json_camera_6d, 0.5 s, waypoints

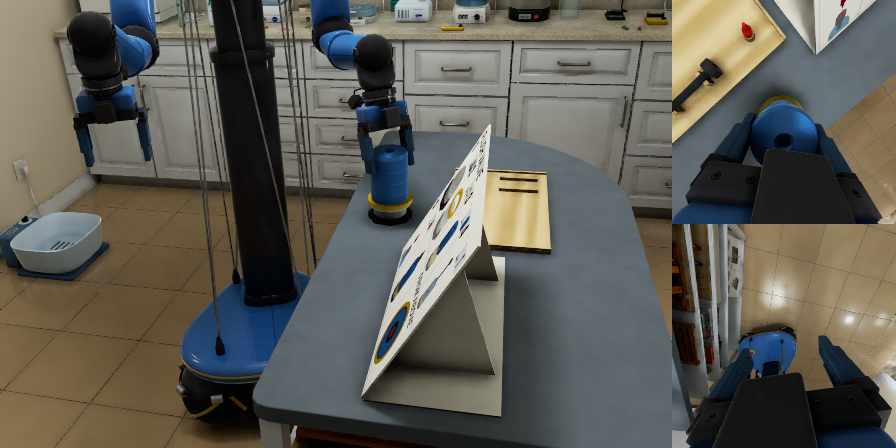R -403 -126 1249, 5 88 47, -99 11 -10, 94. L 111 -124 1387, 17 96 22, -91 24 -35, 79. Base. Camera 669, -5 -88 -47
{"right": {"position": [-0.403, -0.126, 1.249], "rotation": [0.145, 0.459, -0.877, -0.988, 0.112, -0.104], "gripper": 0.094}, "left": {"position": [0.111, -0.124, 1.387], "rotation": [0.389, 0.142, -0.910, -0.906, 0.236, -0.350], "gripper": 0.079}, "base": [0.000, 0.000, 0.000]}

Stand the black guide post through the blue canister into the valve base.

{"right": {"position": [-0.403, -0.126, 1.249], "rotation": [0.145, 0.459, -0.877, -0.988, 0.112, -0.104], "gripper": 0.094}, "left": {"position": [0.110, -0.123, 1.388], "rotation": [0.389, 0.134, -0.912, -0.906, 0.237, -0.351], "gripper": 0.094}, "base": [0.000, 0.000, -0.001]}
